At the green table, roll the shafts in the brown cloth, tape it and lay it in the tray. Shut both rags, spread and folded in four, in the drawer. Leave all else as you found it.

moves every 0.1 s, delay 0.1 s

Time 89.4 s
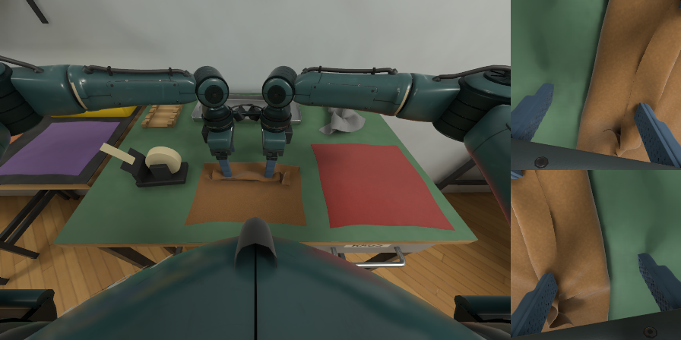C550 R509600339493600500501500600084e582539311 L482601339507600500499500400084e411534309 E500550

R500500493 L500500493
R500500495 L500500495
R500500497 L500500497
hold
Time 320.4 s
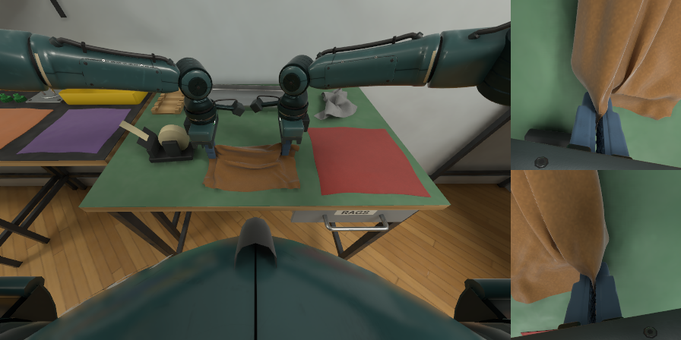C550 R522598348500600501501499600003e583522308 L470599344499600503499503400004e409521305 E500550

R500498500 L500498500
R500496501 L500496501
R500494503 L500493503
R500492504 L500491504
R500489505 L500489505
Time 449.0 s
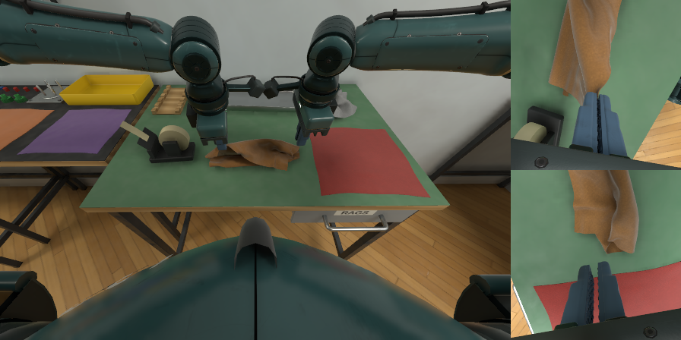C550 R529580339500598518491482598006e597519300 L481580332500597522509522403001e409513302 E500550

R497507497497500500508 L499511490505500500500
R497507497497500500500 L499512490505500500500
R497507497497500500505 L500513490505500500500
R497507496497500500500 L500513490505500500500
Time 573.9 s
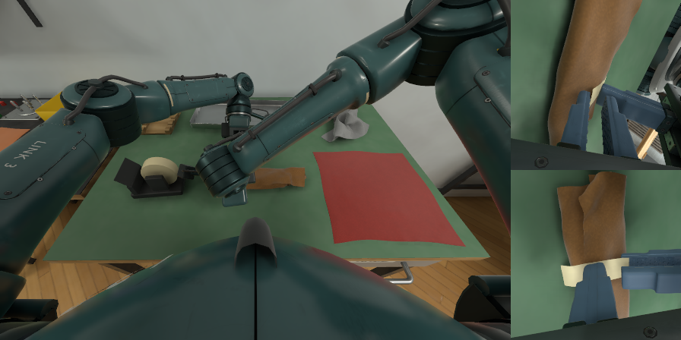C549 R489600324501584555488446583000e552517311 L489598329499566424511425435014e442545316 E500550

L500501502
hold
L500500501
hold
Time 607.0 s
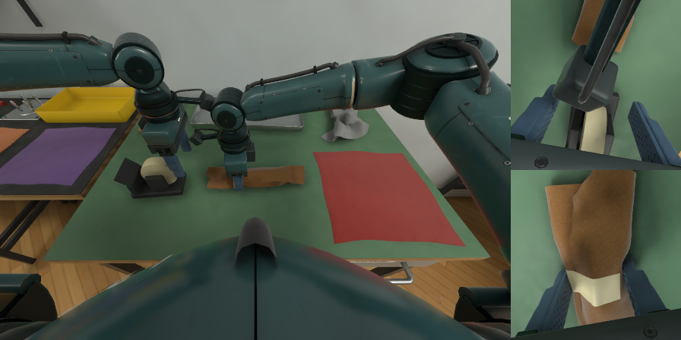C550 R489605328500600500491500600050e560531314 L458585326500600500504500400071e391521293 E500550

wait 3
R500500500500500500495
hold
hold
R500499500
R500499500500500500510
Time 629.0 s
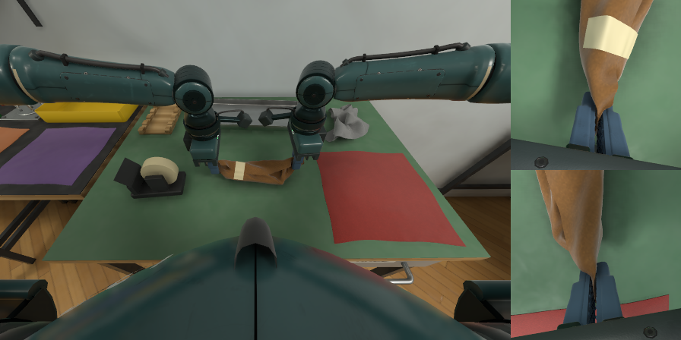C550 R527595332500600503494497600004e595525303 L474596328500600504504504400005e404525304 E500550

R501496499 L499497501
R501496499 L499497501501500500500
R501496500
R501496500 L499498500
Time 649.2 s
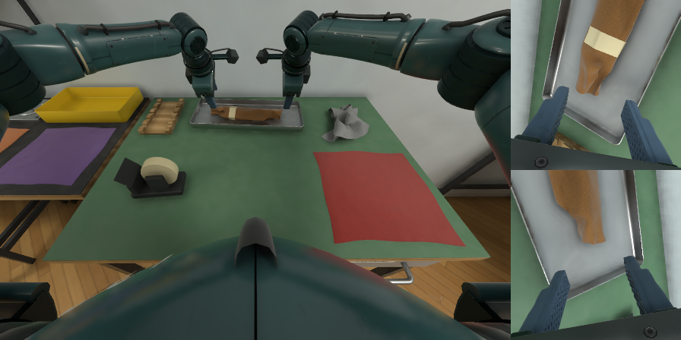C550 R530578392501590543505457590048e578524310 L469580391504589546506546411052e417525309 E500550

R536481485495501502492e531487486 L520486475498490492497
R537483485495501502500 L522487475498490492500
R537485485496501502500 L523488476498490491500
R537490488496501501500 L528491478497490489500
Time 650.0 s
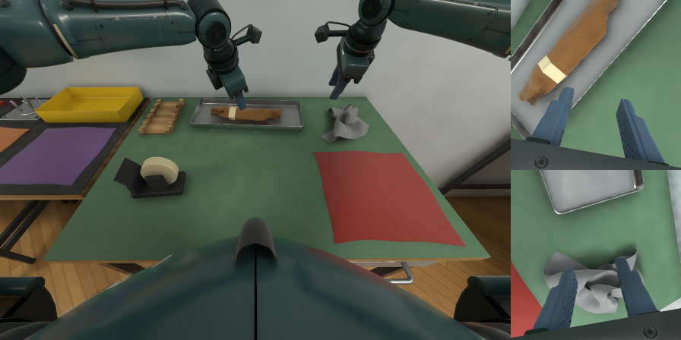C550 R562568381499594535511466593040e601521298 L493572372518589543546531417045e419519309 E500550

R536498492497501500500e517499487 L537497481497489487495
R535498492498502500500 L535497483497489487500
R532497493498502500500 L534497484497490488500
R524498495 L525498488497492491500
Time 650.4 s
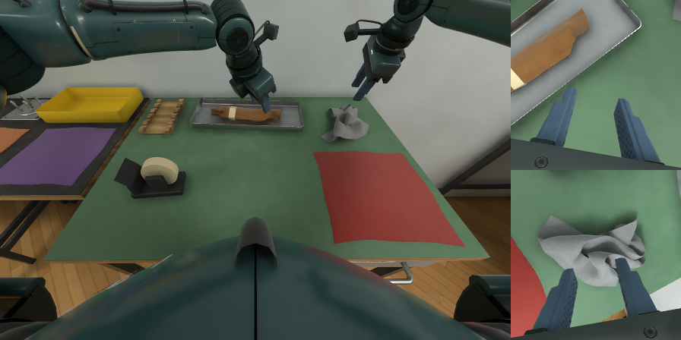C549 R577567377499595531513469594040e608521292 L508571364527586542564516425040e425519311 E500550

R515499497 L515499492498495494500
R507500499 L507500496
R502500500
hold
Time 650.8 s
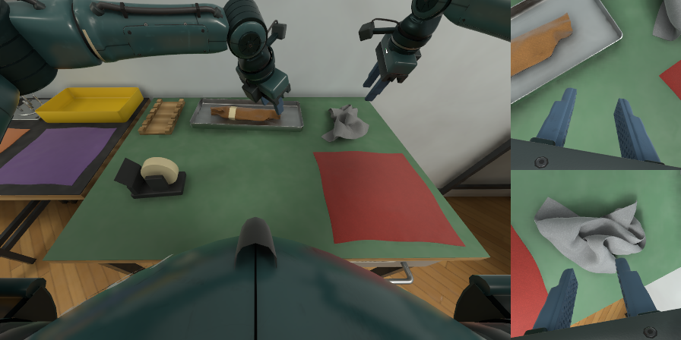C550 R581567376499595531513470594040e610522291 L512570362530586542568512428040e426520311 E500550

hold
R503501501
R509502503
R516504506500501501500
R522506508
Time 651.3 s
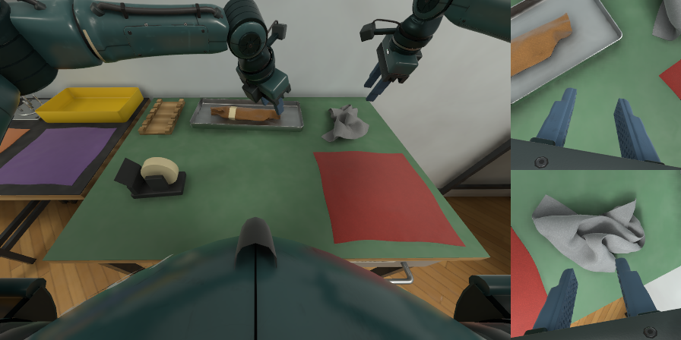C550 R583568377499595531513470594040e610523291 L512570362530586542568512428040e426520311 E500550

R524507509
R523507509
R518505508
R511503505e498499502
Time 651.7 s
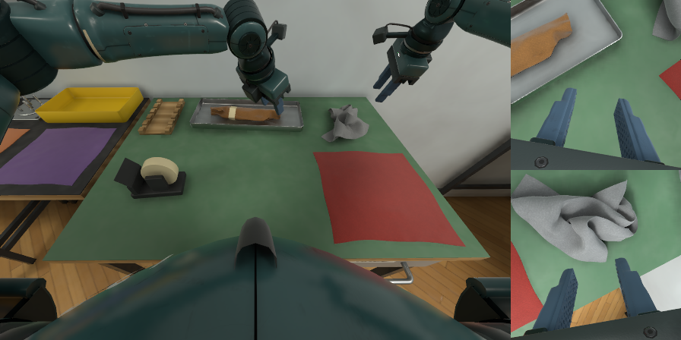C550 R593571381499595530514470594040e610525292 L512570362530586542568512428040e426520311 E500550

R505501502500500500500
hold
hold
hold
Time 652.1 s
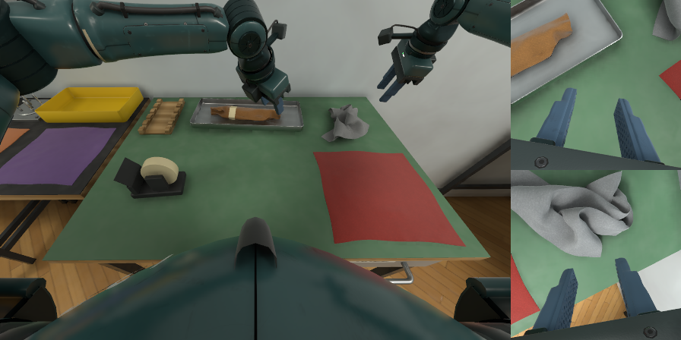C550 R595571382499595530514470594040e610525292 L512570362530586542568512428040e426520311 E500550

R503501500
R508503500
R514506500
R519508500
R521508500
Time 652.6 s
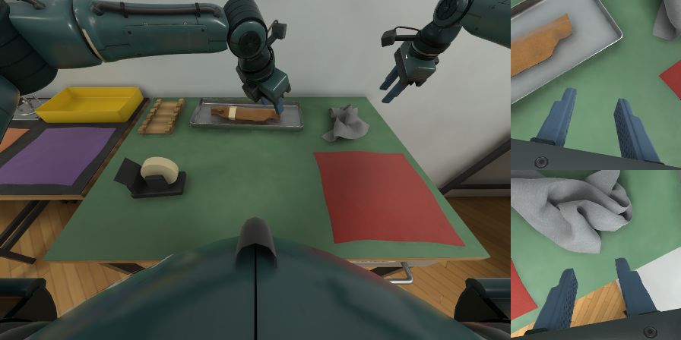C550 R600573382499595530514470594040e611526291 L512570362530586542568512428040e426520311 E500550

R520508500501499500500
R515506500
R510504500
R505502501
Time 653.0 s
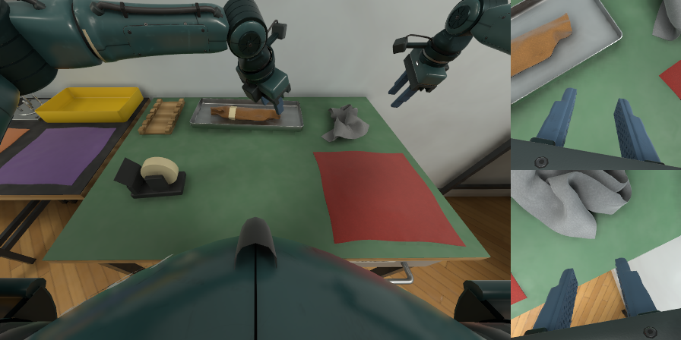C550 R607576382498595531513469594040e613528290 L512570362530586542568512428040e426520311 E500550

hold
hold
hold
R499500500
R498500500 B500499500
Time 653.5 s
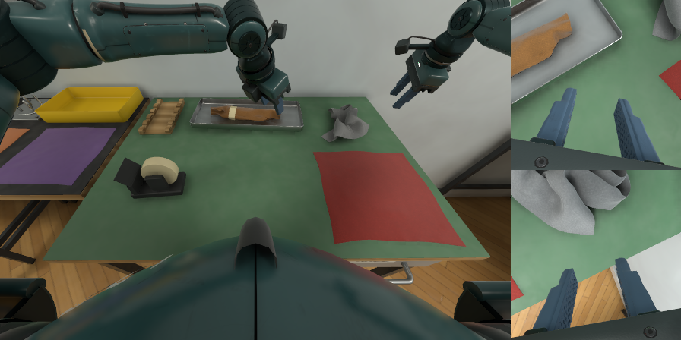C550 R608576382499595531513469594040e613528290 L512570362530586542568512428040e426520311 E500550

R497500500 B500497500
R496500501 B499495500
R494500501 B499494500
R492500501 B499493500
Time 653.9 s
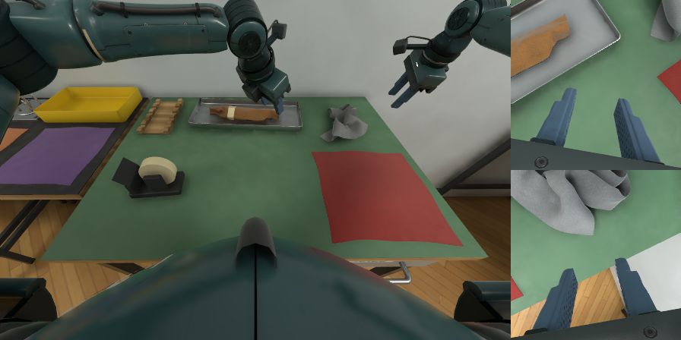C550 R606576382499595531513469594040e612528290 L512570362530586542568512428040e426520311 E500550

R491500501 B499492500
R491500502 B498490500
R490500502 B498489500
R489500502e496496503 B498488500
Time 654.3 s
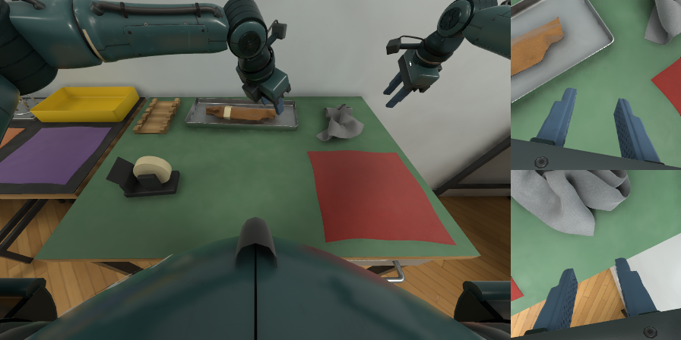C550 R602576383499595531513469594040e611528292 L512570362530586542568512428040e426520311 E500550

R487500502 B498487500
R486499502 B498487500
R485500502 B497486499
R485501502 B497485499
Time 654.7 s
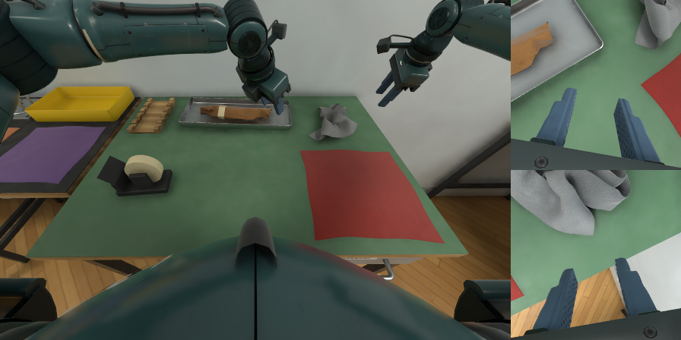C550 R596576384499595531513469594040e609527293 L512570362530586542568512428040e426520311 E500550

R485500502 B497484500
R484500503 B498484500
R483500503 B498483500
R484500503 B497483500
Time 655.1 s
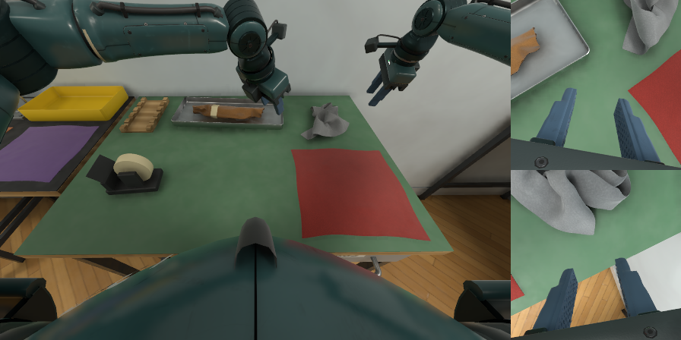C550 R589576385498595531513469594040e607527295 L512570362530586542568512428040e426520311 E500550

R484500503 B497484500
R484500502 B497484500
R484500502 B498484500
R485500503e492495505 B498484500
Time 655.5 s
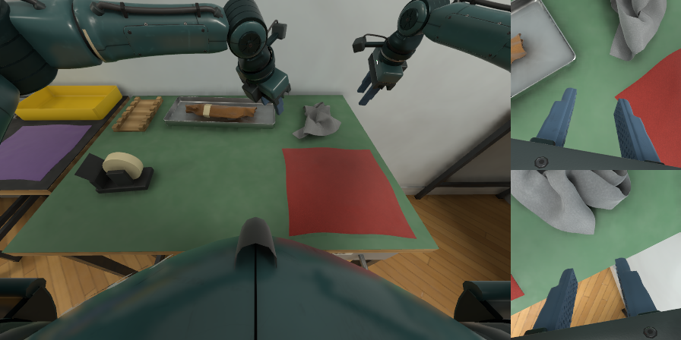C550 R582576386499595531513469594040e604527297 L512570362530586542568512428040e426520311 E500550

R485500503 B497485499
R485499502 B497486499
R487500501 B498486500
R488501502 B498487500
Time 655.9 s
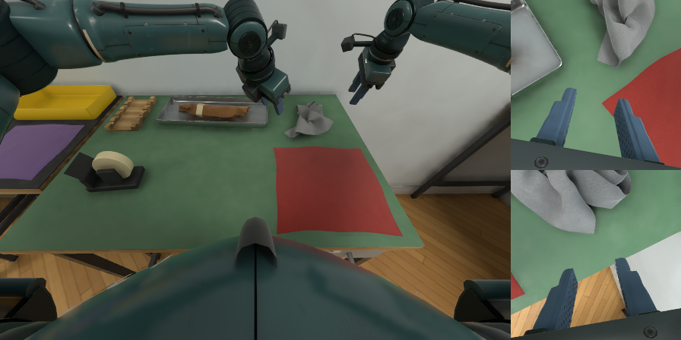C549 R576576387498595531513469594040e601525299 L512570362530586542568512428040e426520311 E500550

R488501503 B498488500
R489500502 B498489500
R491499502 B498490500
R492500501 B499492500
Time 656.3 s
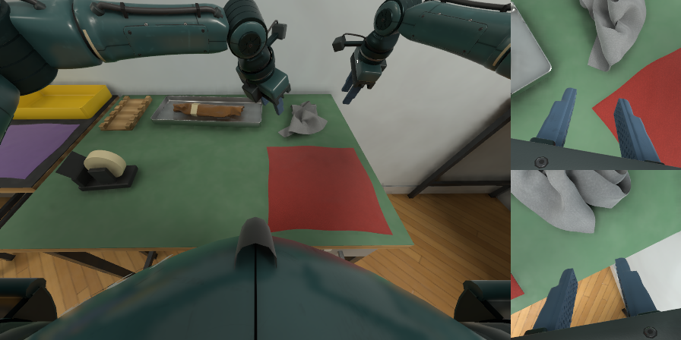C550 R571576388498595531513469594040e598525301 L512570362530586542568512428040e426520311 E500550

R493500501 B499493500
R494500501 B499494500
R496500501 B499496500
B500497500
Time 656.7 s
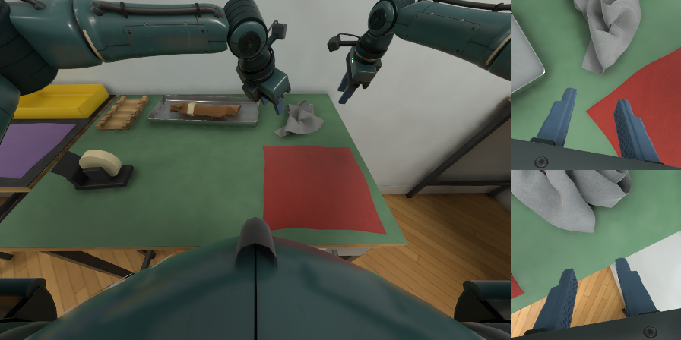C550 R569576389498595531513469594040e597525302 L512570362530586542568512428040e426520311 E500550

R498500500
R499500500
hold
hold
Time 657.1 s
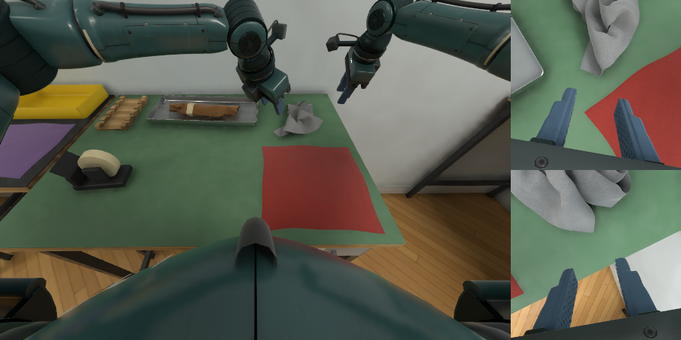C550 R569576389498595531513469594040e597525302 L512570362530586542568512428040e426520311 E500550

hold
R500501500500502501500 L500501501
R500501500500505502500 L500502502500499500500
R499503501500510504500 L501505504500497499500
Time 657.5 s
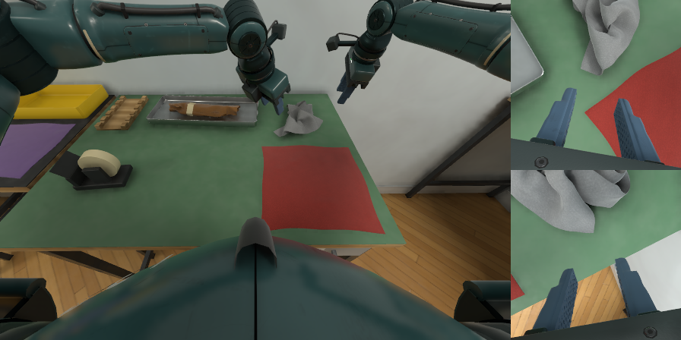C550 R569576389498595531517469594040e597526302 L512571362530586542568512428040e426520311 E500550

R499504502501514505500 L501507505499496498500
R499505502501516506500 L500508506499496498500
R499505501501517506500 L500508507500496499500
R499505501501517506500 L501508507500496499500
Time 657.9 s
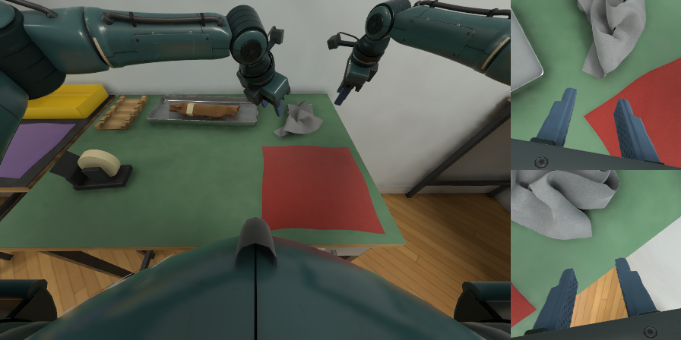C550 R568578389497594533541471587040e598527302 L513574365529585543573509432040e428522312 E500550

R499504501500517507500 L501507506499495499500
R499504501500517507500 L501507506499495499500
R500504501501517506500e502499498 L501508507500496498500
R499505502501516506500e501498498 L500508507500496498500
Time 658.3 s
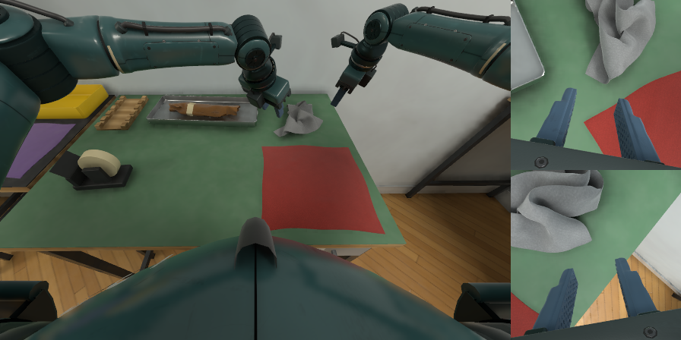C550 R568580390497594535564475573040e598527302 L513577367528585544577507437040e429524313 E500550

R499504502501517506497 L500508506499496498500
R499504502501517506497 L501508506499496499500
R499505501500517507500 L501508507500495499500
R499505501500517507500 L501508507500495499500
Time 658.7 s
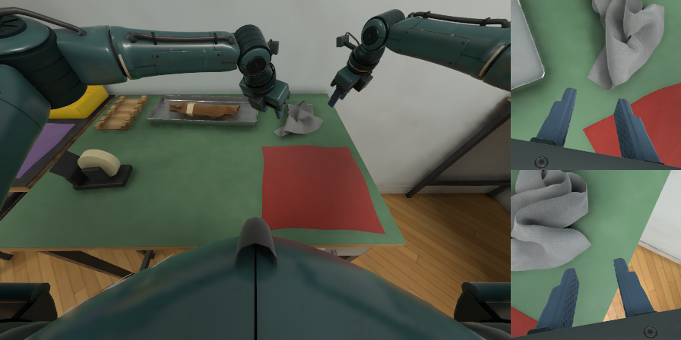C550 R567582391497593537582482554037e598528302 L513581370527585545582505442040e431526313 E500550

R499504501501517506500 L501508506499496498500
R499504502501516506500 L501507506499496498500
R500505502501516507500 L500507507500495498497
R500505502501517507500 L501508507500496499500
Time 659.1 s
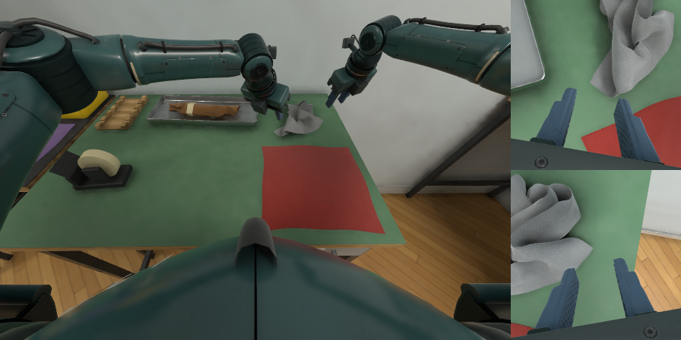C550 R567584391497592539595490531037e599529302 L514584373526585546585502448037e433529314 E500550

R499505501501517506500 L501508506499496499500
R499505502501516506500e498499502 L501509506499496499500
R499507503500515506500e497498501 L501511508500496499500
R499517507500509504500e493507506 L504518512500497499500
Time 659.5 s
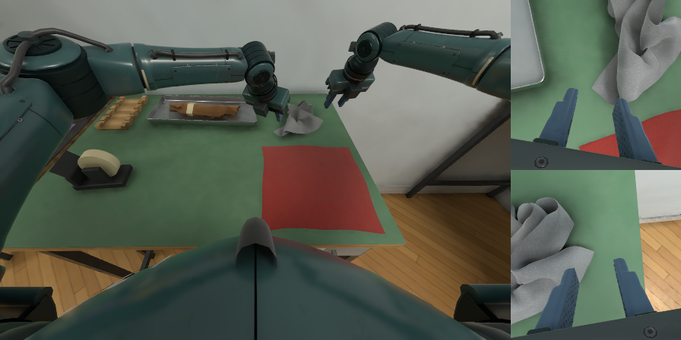C550 R567586392498591541600499507037e598529302 L514588376524585547588501453037e436531315 E500550

R499527511500503501500 L507525514
R499525510 L507522513
R499515507 L504514508e508506500
R500506503 L502506503
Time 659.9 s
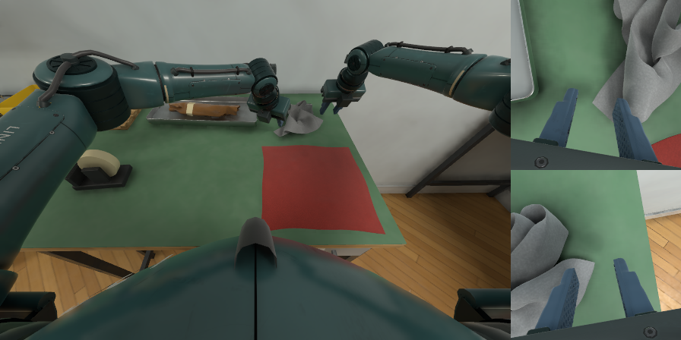C550 R566596396498591540600500504037e594535305 L517597381524585547589500454037e441537315 E500550

R500502501
hold
hold
hold
R500501501 L500501501
